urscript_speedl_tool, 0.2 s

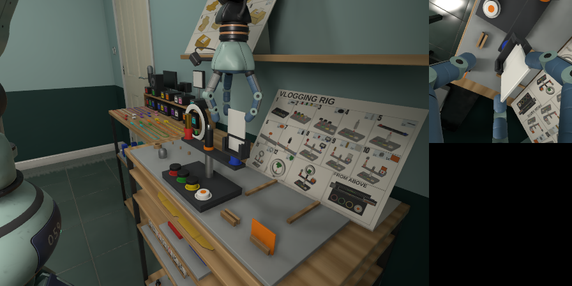R 37 121 512, -1 100 -1, 81 1 59, 66, tips 0 -40 147, 36 20 147, -36 20 147. Base. Camera 1195, 0 35 94, 100 -1 0

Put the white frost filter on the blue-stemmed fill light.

speedl(in_tool([0.000, 0.000, 0.000, 0.00, 0.00, 0.00]), a=5)
rq_move(164)
set_thumb([0.000, 0.000, 0.000])
set_index([0.000, 0.000, -0.005])
set_middle([0.004, -0.004, -0.005])
set_base([0.000, 0.000, 0.00])
